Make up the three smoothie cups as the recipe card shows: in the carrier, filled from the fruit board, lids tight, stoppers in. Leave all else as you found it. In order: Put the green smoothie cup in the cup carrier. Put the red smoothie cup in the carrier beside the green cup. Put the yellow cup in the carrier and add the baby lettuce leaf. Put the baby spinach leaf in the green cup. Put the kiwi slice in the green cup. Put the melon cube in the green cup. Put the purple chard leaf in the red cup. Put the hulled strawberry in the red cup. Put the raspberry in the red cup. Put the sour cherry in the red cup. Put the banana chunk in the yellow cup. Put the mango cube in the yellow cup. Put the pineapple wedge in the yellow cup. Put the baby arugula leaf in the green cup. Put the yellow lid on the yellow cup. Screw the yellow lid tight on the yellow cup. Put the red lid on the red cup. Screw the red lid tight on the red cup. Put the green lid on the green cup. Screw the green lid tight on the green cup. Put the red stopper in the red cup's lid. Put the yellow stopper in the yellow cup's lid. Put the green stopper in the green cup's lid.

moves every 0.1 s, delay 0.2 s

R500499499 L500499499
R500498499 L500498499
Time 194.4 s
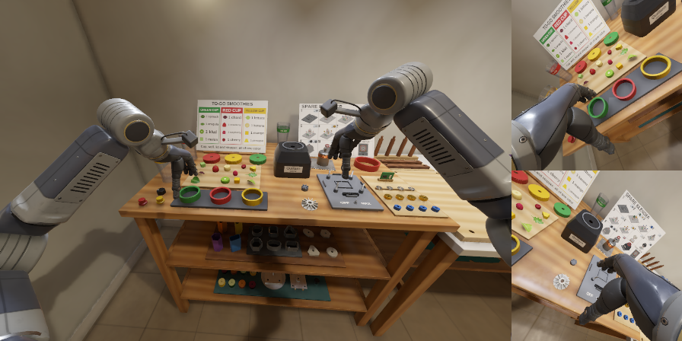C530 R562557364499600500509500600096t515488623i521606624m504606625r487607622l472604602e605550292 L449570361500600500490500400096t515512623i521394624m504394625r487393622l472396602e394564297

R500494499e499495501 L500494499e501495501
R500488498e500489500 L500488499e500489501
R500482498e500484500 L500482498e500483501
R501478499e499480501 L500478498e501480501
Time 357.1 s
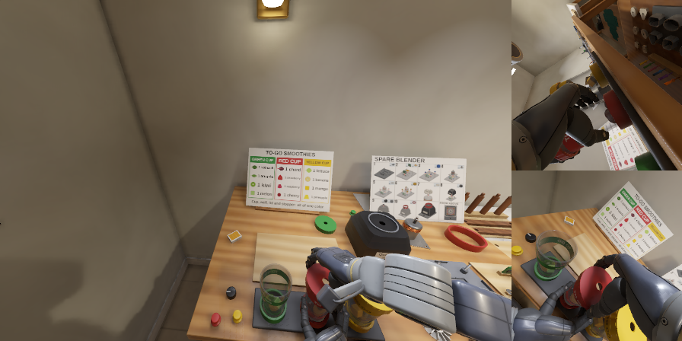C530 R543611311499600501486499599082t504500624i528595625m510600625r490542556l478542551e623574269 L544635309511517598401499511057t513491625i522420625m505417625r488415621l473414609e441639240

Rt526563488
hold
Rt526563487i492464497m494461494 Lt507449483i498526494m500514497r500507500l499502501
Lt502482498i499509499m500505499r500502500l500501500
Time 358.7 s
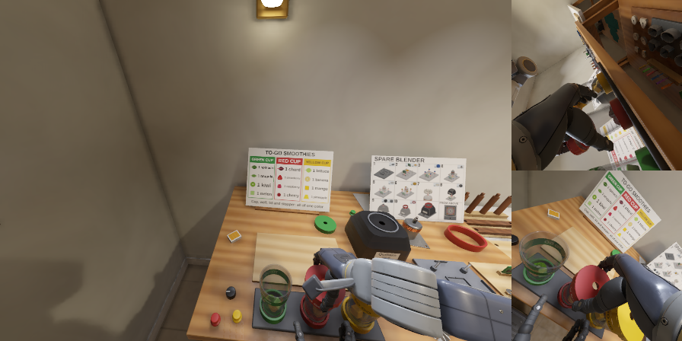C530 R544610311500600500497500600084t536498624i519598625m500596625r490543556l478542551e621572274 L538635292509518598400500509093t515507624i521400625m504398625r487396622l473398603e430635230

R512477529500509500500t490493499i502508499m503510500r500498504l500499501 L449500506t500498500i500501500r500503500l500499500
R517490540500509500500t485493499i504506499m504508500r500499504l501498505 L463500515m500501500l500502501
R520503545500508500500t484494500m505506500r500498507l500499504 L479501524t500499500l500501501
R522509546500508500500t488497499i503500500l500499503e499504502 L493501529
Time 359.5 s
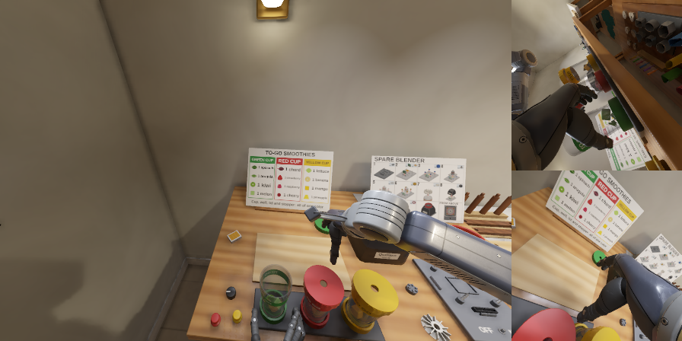C530 R557604340500600499520501598096t517488623i523606624m505607626r490541563l478540556e619569277 L514636306508517598400500508088t515505624i521402625m504401625r488401622l472401605e418627219

R520508545501508500500t499500500r500500502l500500502e491502514
R520508545502508500500e488502516 Le502499498
R520509545502508499500l501500501e486503518
R520511545501508499500e484504519
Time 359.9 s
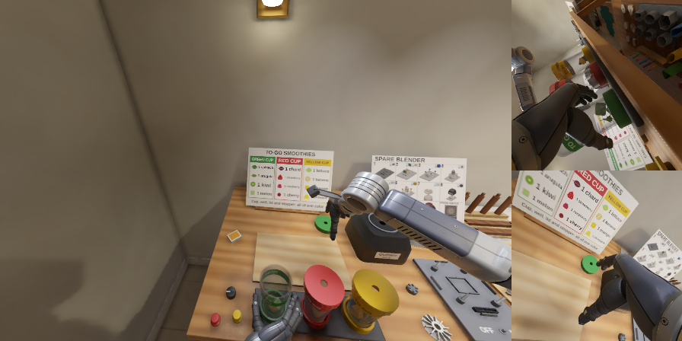C530 R566607361499600499531501595096t516488623i524606624m506606626r490541566l478540558e615569283 L514635311508518598400500508088t515505624i521402625m504401625r488401622l472401605e419628223

R519514544501508499500e482504520
R518521541501509500500l500499501e481507519
R516529536501509500500e479512519
R512537528501509499500e479517516
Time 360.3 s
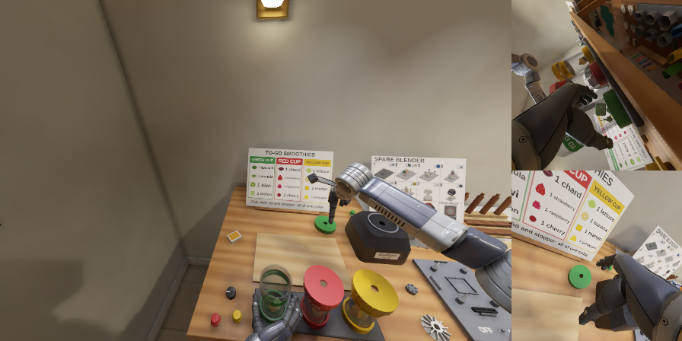C530 R575614381499600499543501591096t515488623i524606624m506606626r490541566l479540559e607571292 L514636311508518598400500508088t515505624i521402625m504401625r488401622l472401605e419629222

R508542518502509499500e482519512
R503539509502508499500e486517508
R500530503501506500500e491513503
R500517499
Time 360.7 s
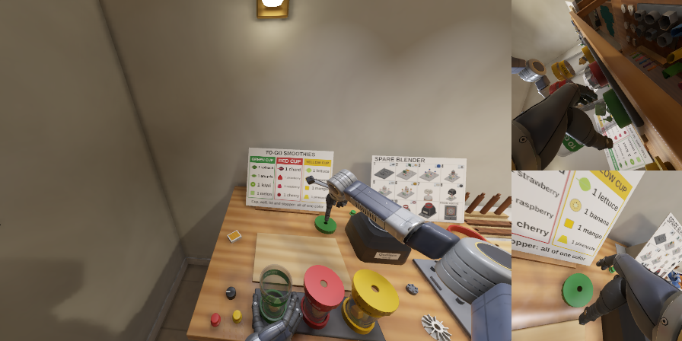C530 R581631391500600499555501584096t515488623i524606624m506606626r490541566l478539560e600579297 L514635311508518598400500508088t515505624i521402625m504401625r488401622l472401605e419628222

hold
hold
hold
R499512500
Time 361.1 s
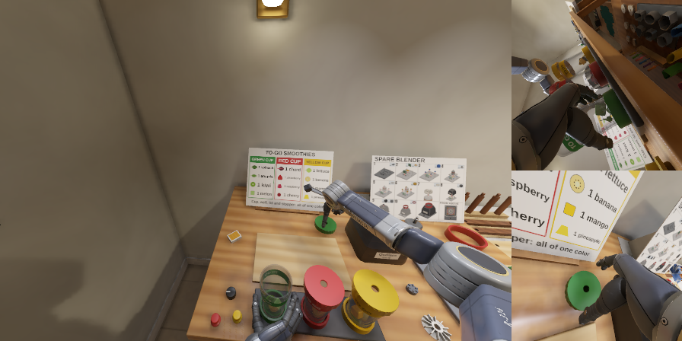C530 R581637392499600500558501582096t515488623i524606624m506606626r490541566l478539560e599580298 L514635311508517598400500508088t515505624i521402625m504401625r488401622l472401605e419628222

R498524501t500504501i500492501m500496500 L500500499
R498524500t500512501i500491501m500488499
R499517499t500511501i500492501m500489500
R499509498t500506500i500494500m500495500
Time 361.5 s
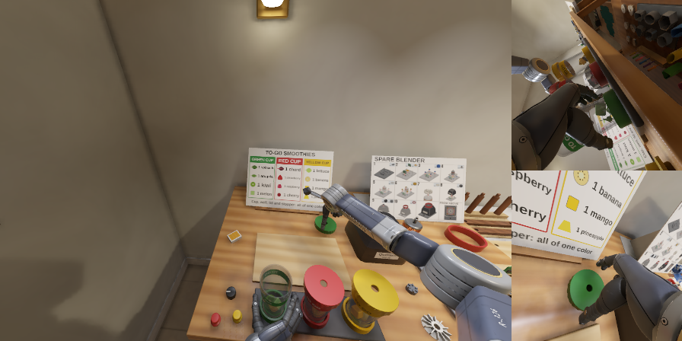C530 R580645392499600500558501582093t515492624i524599625m506602625r490541566l478539560e597584298 L514635311508518598400500508088t515505624i521402625m504401625r488401622l472401605e419628222

Rt500512502i500493501m500495501
R500501499t501537500i499481501m500482499r500500497l501501498
R500499499500499500500t504561490i498469500m500470496
R498488497500495500500t505568485i497465499m500466495r500500497l501501497
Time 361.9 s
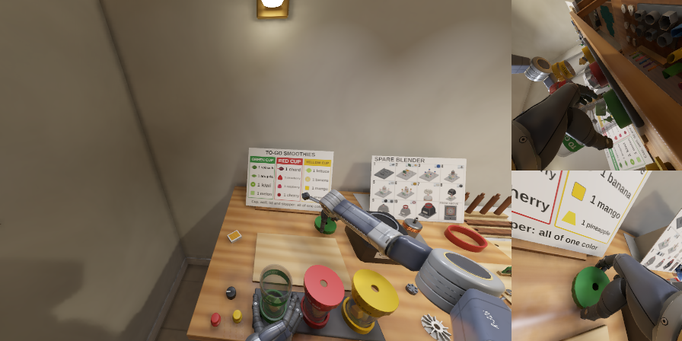C530 R580647392499600500558500582086t515496624i524597625m506597625r490541566l478539559e596586298 L514635311508517598400500508088t515505624i521402625m504401625r488401622l472401605e419628222

R495476493500488500500t505567483i497464498m500465494r500500497l501500497e514489494
R485471481500478499500r500500497e525488483
R474473467500468500500r500500497l500500498e530493476
R469474461500464500500r500500497l500500498e529495473
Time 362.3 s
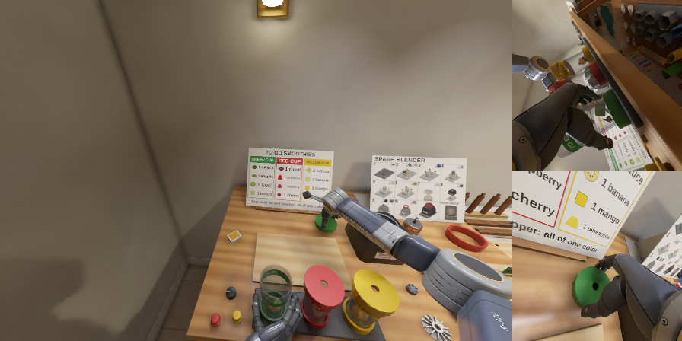C530 R578641390500600500546500589083t515498625i525596625m506597625r490541562l479540556e603582293 L514636311508518598400500508088t515505624i521402625m504401625r488401622l472401605e419628222

R468474461500464500500e524494475
R468474461499464500500r500501497l500501498e518493480
R467474462499463501500e514494483
R467475462499463501500e510496487
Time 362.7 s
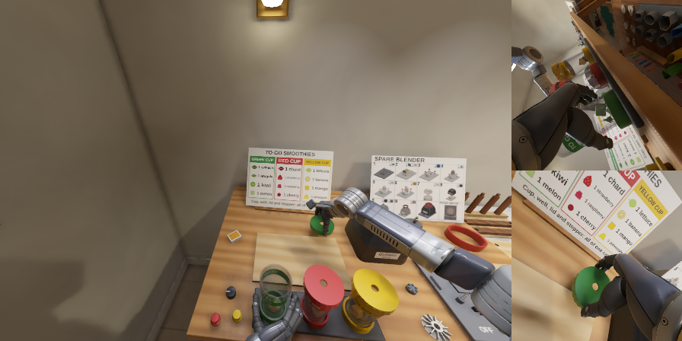C530 R565629374500600500494500600083t515498625i525596625m506597625r490540559l479540554e614579283 L514635311508517598400500508088t515505624i521402625m504401625r488401622l472401605e419628222

R468474461499463500500i497464498r500501498l500501498e507496491
R468474461499463500500e503496497
R467474461499464501500e500498501
R467474462499464501500r499501499e496497507
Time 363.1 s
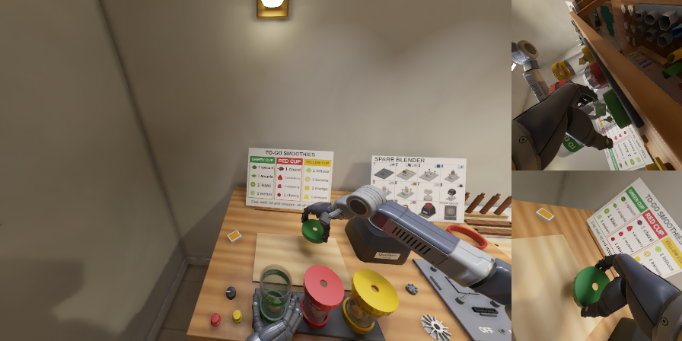C530 R551618357501600500442500581083t515498625i525596625m506597625r490542557l478541552e617577278 L514636311508518598400500508088t515505624i521402625m504401625r488401622l472401605e419629222

R467474462499463500500e493495512
R467474461499463500500e490494516
R467474461499463501500e486494520
R467474461499463501500e481494524
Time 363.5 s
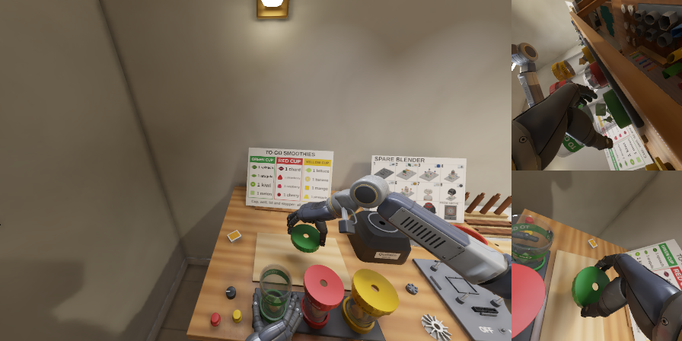C530 R537607341501600500408501539083t515498625i525596625m506597625r490543556l478542551e615575282 L514635311508517598400500508088t515505624i521402625m504401625r488401622l472401605e419629222

R467475462499463500500e477493527
R469479464499463500500e474492528
R472485467499464500500e472493527
R477498473499464500500e471501524
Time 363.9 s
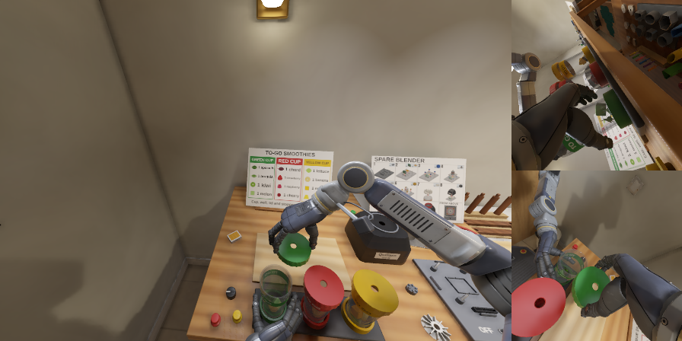C530 R524597324500600500401500483083t515498625i525596625m506597625r490543556l478542551e606572293 L514636311508517598400500508088t515505624i521402625m504401625r488401622l472401605e419629222

R484513480499465500500e472508520
R491524489499470500500t506566483i496463497e477513514
R496526495500476500500e483513509
R499517497500487500500e491508504
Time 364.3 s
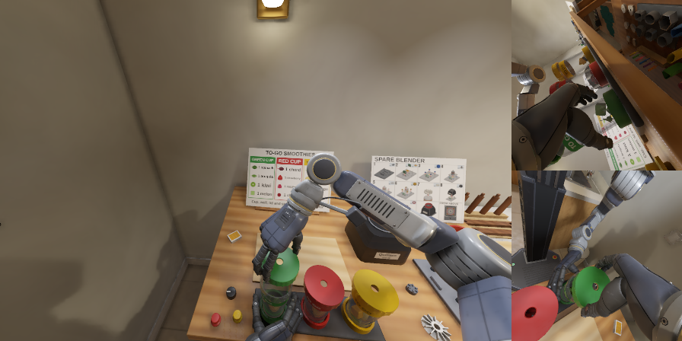C530 R515598314500600500424500435083t515498625i525596625m506597625r490543556l478542551e595574302 L515636311508518598400500508088t515505624i521402625m504401625r488401622l472401605e419628222

R500505498500496500500
hold
hold
hold
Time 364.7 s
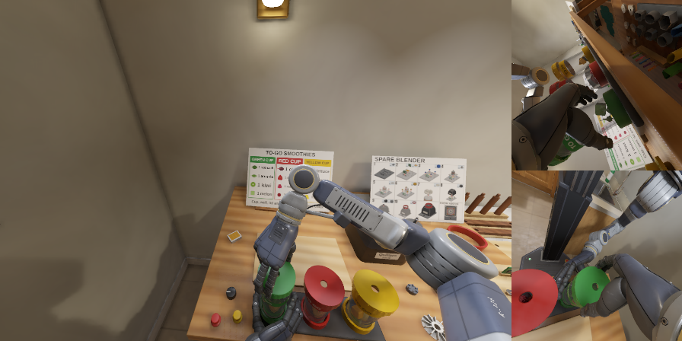C530 R515605313501600500436500423083t517498625i524596625m505597625r490543556l478542551e592577303 L515636311508517598400500508088t515505624i521402625m504401625r488401622l472401605e419628222

hold
R500500500
hold
hold
R500499499
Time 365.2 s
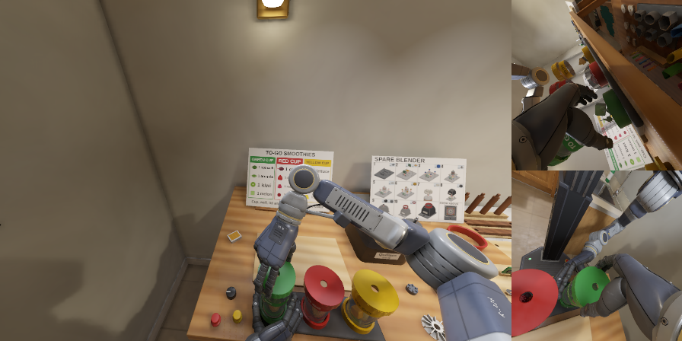C530 R515605313500600500436500423083t517498625i524596625m505597625r490543556l478542551e592577303 L514636311508518598400500508088t515505624i521402625m504401625r488401622l472401605e419628222

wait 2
R501501497t503566483
R502503495 Lt500495500i500505500m500505500r500504500l500503501
R501509496 Lt500494500i500506500m500506500l500504502
R500513498 Lt500494500i500505500m500506500r500505500l500502501
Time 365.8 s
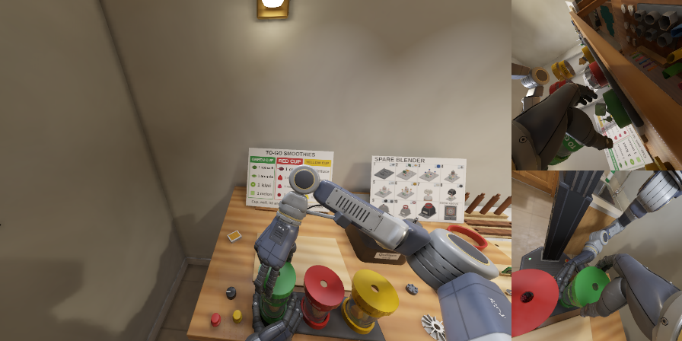C530 R515605312500600500436500423083t516498625i524596625m505597625r490543556l478542551e593577302 L515636311508518598400500508086t515504624i521403625m504402625r488402622l472402606e419628222

R500512498 Lt500494500i500505500m500506500r500505500l500503502
R500510499 Lt500494500i500506500m500505500r500505500
R500506499 Lt500494500m500505500r500505500l500503501
R500506499500503500500 Lt500495500i500505500m500505500r500505500l500504502
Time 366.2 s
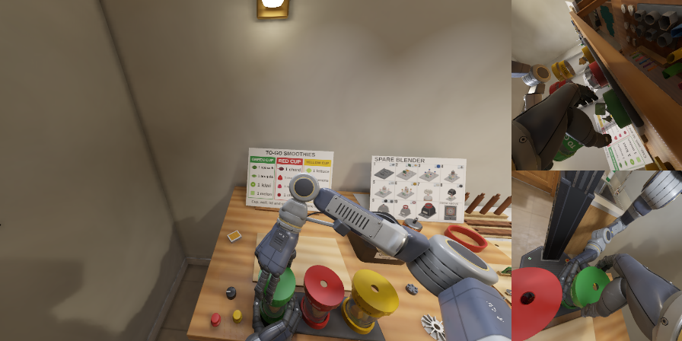C530 R515610312500600500436500423083t516498625i524596625m505597625r490543556l478542551e593580302 L515636311508517598400500508070t515496624i521411625m504410625r488409622l472406607e419628222

R500506499500521500500e517504488 Lt500495500i500506500m500505500r500505500l500509502
R500506499500539499500e530505478 Lt500495500m500501500r500505500
R501506499500548499500e532506473 Lt500490500i500505500m500502500r500501500l500507500
R501507500501550500500e532505470 Lt502465494i500517499m500509499r500504500l500501500
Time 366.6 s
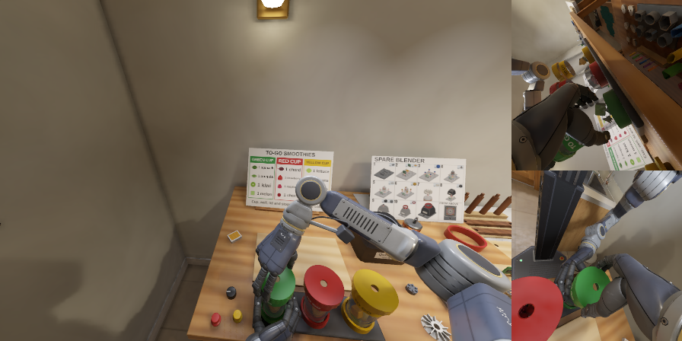C530 R515609312500600500416500446083t515498625i525596625m506597625r490543556l478542551e600581297 L515636312508517598400500509063t515492624i521416625m504414625r488413622l473413609e419629223

R501507500501550499500e528498473 Lt505445481i499529495m500516497r500507500l500503501
R502506500500549499500t506567483i497464498e522490479 Lt506439475i499533493m500518497r500509499l500505501
R502507500500548499500e516490486 Lt506440474i499535491m500520496l500505501
R502507500500546499500e506494496 Li500536491
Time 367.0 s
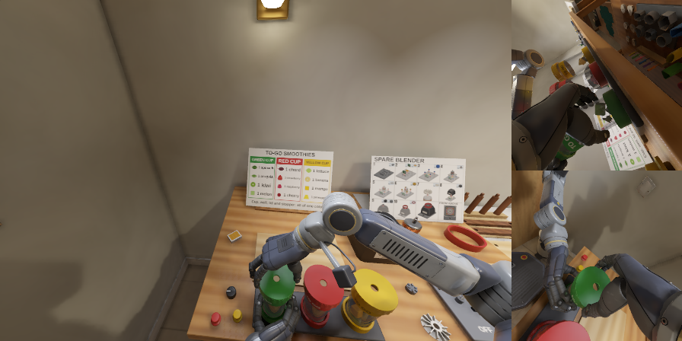C530 R515609312500600500401500517083t514498625i525596625m506597625r490543556l478542551e611579287 L515636312508517598400499508058t515489624i521416625m504415625r487413622l472413609e419629223

R503507500500545499500 Lt507440473r501510499
R503507500500546499500
R503507500500547499500
R503506500499549499500e462485536
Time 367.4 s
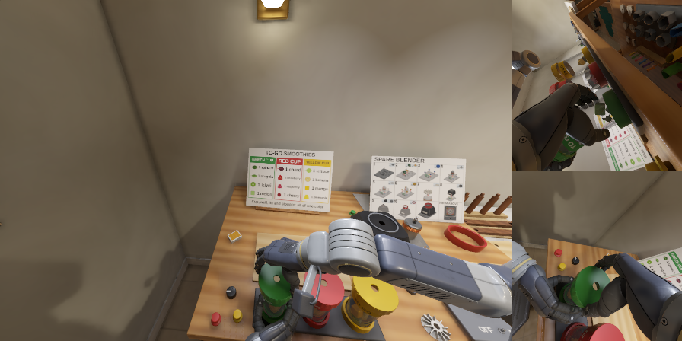C530 R514610313499600500435499576083t516498625i526596625m506597625r490543556l478542551e610574290 L515636312508517598400499508058t515488625i522416625m504415625r488413621l472413609e419629223

R503506500499550499500e451486539
R503506499500550498500e445475536
R503506499500550498500e445457528
R504506499500550498500e447446517
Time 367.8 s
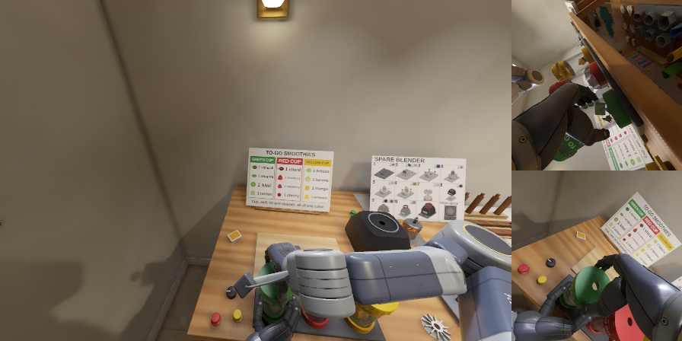C530 R514610313498600500502500600083t517498625i526596625m507597625r490543556l478542551e590566305 L515635312508517598400499509058t516488625i522416625m504415625r488413621l472413609e419629223

R504506498499550498500e451446507
R504505498499550499500t503565484i496466498m499467495e455452499
R504504499500538499500t500533499i498484501m500484499e469466496
R504504498500518499500t500499500i500501500m500500501e486485497
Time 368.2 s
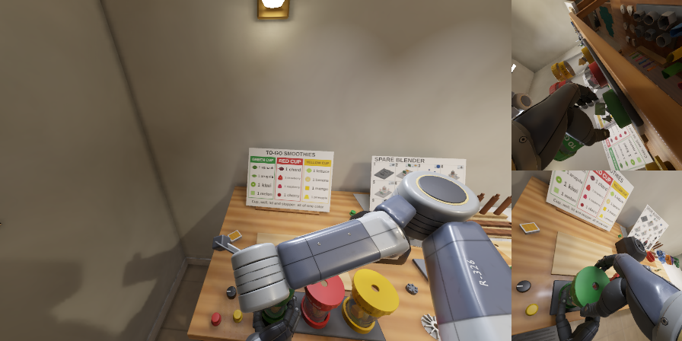C530 R514610313499600500569501572083t517498625i526596625m506597625r490543556l478542551e569543309 L515636312508517598400499509058t516488625i522416625m504415625r488413621l473413609e420629223

R504503498t500499500i500502500m500502500
Rt500498500i500503500m500503500
Rt499499500i500504500m500504500
Rt499497500i499508499m500508500r500499502l500499502
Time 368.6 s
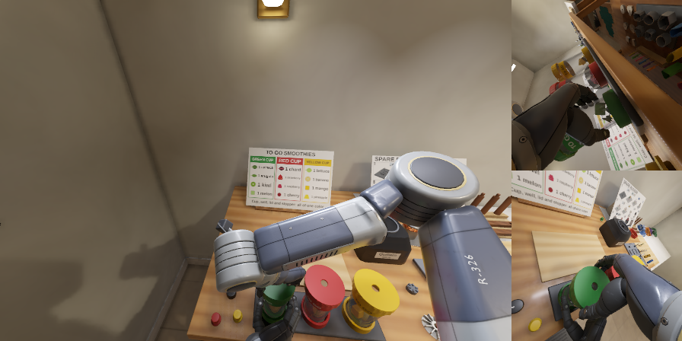C530 R515610312500600500580500561090t518493624i526598625m507599625r490543556l478542551e566538308 L515635311508517598400499508058t516488625i522416625m504415625r488413621l473413609e419629223

Rt498496499r500499503l500499503
R500498499500496500500t497496499i498504499r500498508l501497504
R500492499500481500500r500499506l501499505
R501487499500465500500t499499500e528494492
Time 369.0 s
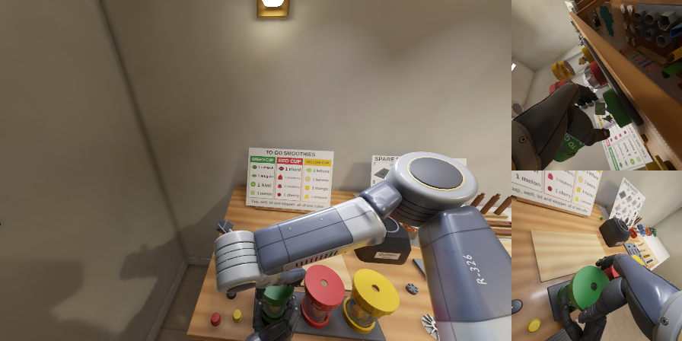C530 R515610312500600500578500562096t516488623i525606624m507606625r490541559l478540554e566538308 L515635311508517598400499508058t516488625i522416625m504415625r488414621l472413609e419629223

R501491498500455500500r500500502l500500503e542505492
R501497498500451500500r500500502e550509487
R501500498499449500500r500500502l500500502e557520482 Lt504440473m501520496l501505501
R500501499499450500500r500500502
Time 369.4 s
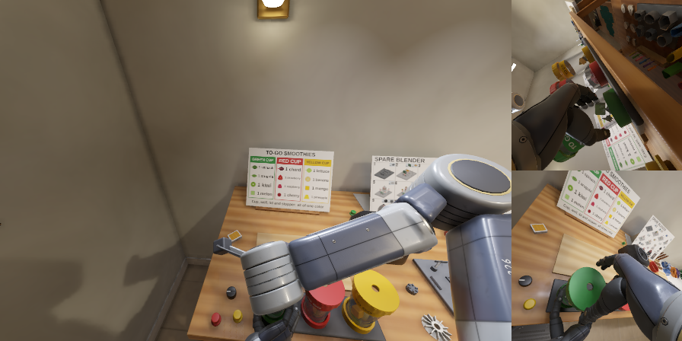C530 R515607312500600500526500597096t515487623i524606624m507606625r490540564l478539558e582539304 L514635312508517598400500508058t517488625i522416625m504415625r488414621l472414609e419629223

R500501499500452501500l501500501
R500500498500454501500
R499499499500457501500
R499500500500460501500
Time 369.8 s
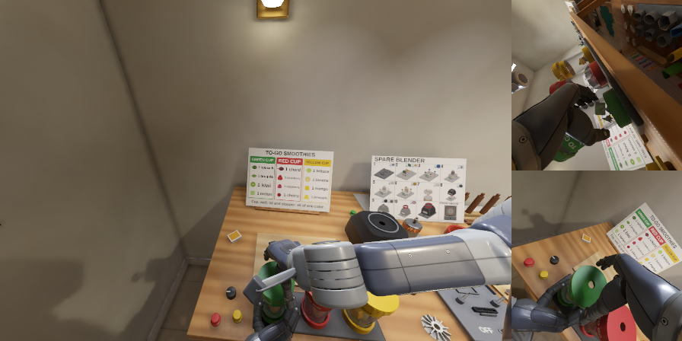C530 R515607312500600499454501589096t515487623i524606624m507606625r490540566l479539559e606551292 L514635311508517598400499508058t516489625i522416625m504415625r488414621l473414609e419629223

R499500499500461500500
R500500499500461500500
R500500500500460500500
R499500500500458500500e492534510
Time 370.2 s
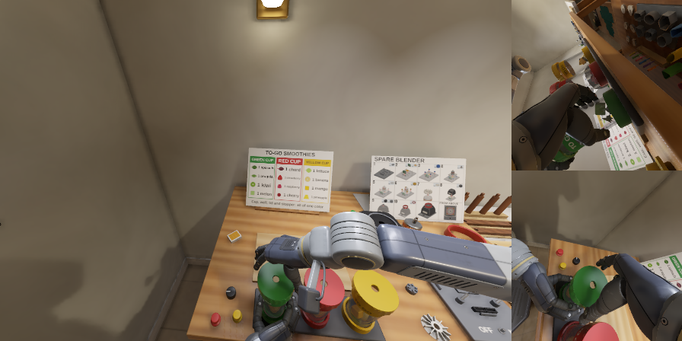C530 R515607312500600500408500540096t515487623i524606624m507606625r490540566l479539559e615561284 L514635312508517598400499508058t516489625i522416625m504415625r488414621l473414609e419629223

R499500499500454500500
R499499499500451500500e477519523
R499499499500449500500
R499502499500452500500e469505527
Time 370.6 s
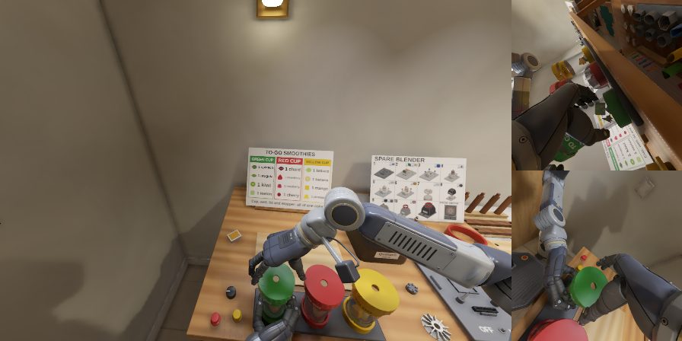C530 R515607312500600499402500480096t515487623i524606624m507606625r490540566l479539559e608573291 L514635311508517598400499508058t516489625i522416625m504415625r488414621l473414609e419629223

R500506499500459500500
R500509499501471500500t500508501i500491501m500492500
R500509499501484500500t500512501m500488500
R500507499500493499500t500513501i500492501m500488500
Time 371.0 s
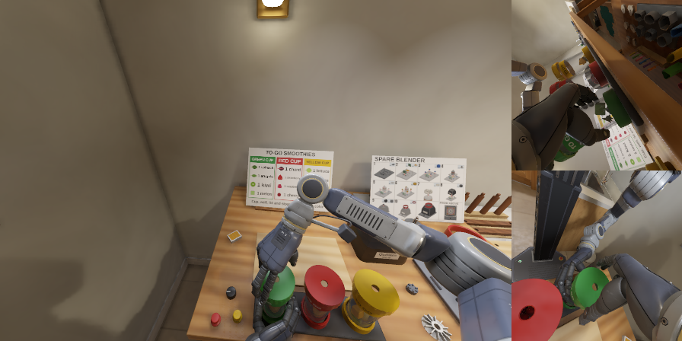C530 R515610312500600500433499426096t515490623i524601625m507602625r490540566l479539559e596576300 L515635311508517598400500508058t516488625i522416625m504415625r488414621l473414609e419629222

R500503499500497499500t500501501i500499500m500499500
Rt500523504i499487502m500489501r500500499l500500499
Rt500548499i498474501m500476499r500500497l500500497
R500501500501512500500t502568490i498464499m499466495e511498493
